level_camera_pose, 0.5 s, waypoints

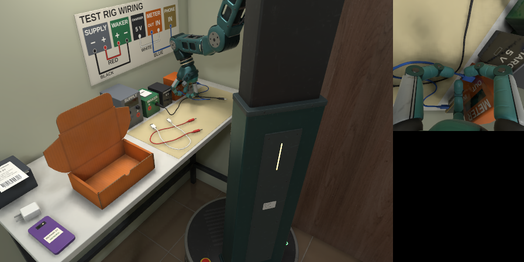R -63 606 1177, -18 97 15, -77 -24 59, 23, tips 0 -18 136, 18 10 137, -17 10 137. Base. Camera 641, -1 57 82, 100 1 0
R484651544482597515423476559023t500500500i500500500m500500500 B500500500

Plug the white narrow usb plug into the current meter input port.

R487641533456582537438442553020t500501500i498500499m501499499
